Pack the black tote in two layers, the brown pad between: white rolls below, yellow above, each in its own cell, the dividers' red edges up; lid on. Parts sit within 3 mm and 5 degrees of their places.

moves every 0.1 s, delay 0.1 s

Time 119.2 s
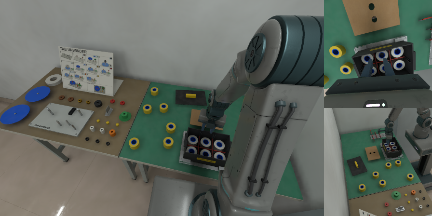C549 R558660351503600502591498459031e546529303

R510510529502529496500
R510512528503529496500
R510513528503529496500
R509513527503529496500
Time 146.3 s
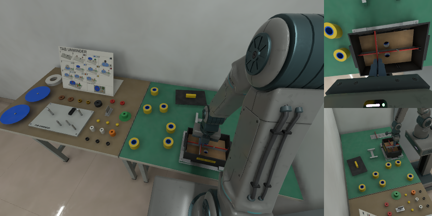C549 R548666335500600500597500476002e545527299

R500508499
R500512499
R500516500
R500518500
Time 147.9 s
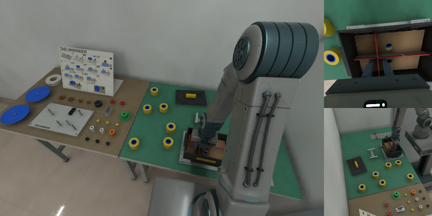C549 R548676334500600500597500477030e546533310

R508472500500512500500
R515466502500518501500
R530469504500523501500
R545477505499526500500
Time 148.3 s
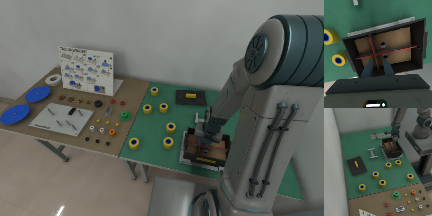C549 R552665335500600501592500461030e546527298

R554490507499528500500
R557501507500528500500
R559508507500528500500
R559511507500529500500
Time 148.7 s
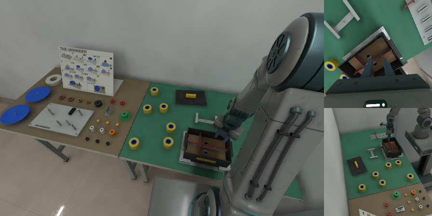C549 R573660338499600500569501427030e553527296

R558513507499529499500
R557513506499528499500
R555512506500527500500
R552512506501526500500
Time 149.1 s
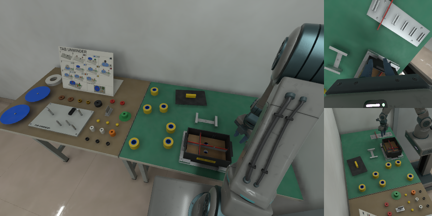C549 R599665340499600499531499405030e564534307

R547512506501523499500
R540512505500520499500
R533512504500517500500
R528512503500514500500
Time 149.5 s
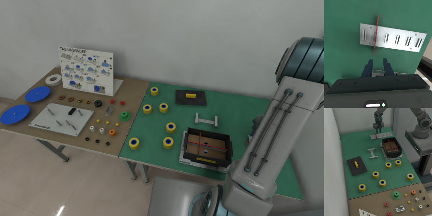C549 R619670343499600500496500400030e574542314

R522512503500511499500
R516512502500508500500
R509510501500505500500
R505508500
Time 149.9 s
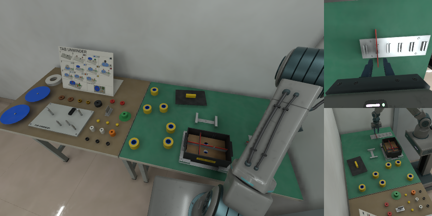C549 R629676344499600500479499402030e580549319

R501504500500501499500
hold
hold
hold
